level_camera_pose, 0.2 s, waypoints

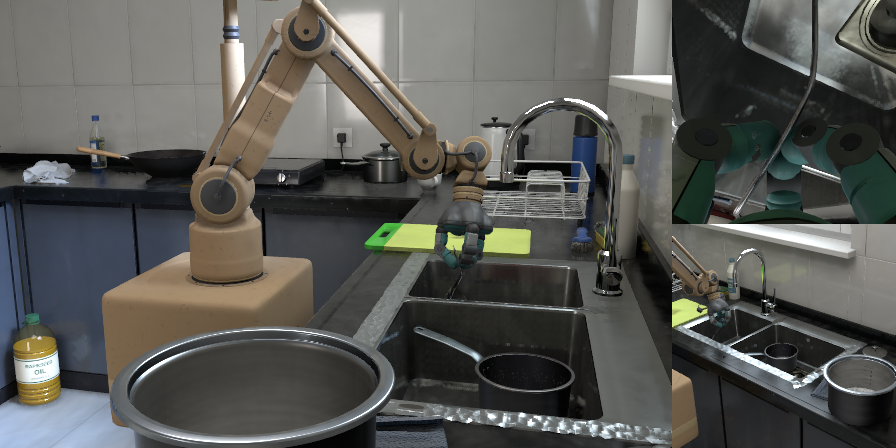R 242 374 1385, -14 92 -37, 93 0 -36, 0, tips 0 -14 114, 8 5 112, -7 4 111. Camera 569, 0 21 98, 100 2 0
R561593596486592463593500464000t500500500i500500500m500500500

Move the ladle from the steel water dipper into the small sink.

R561596596486592464593500464000t500510491i488492486m512493487
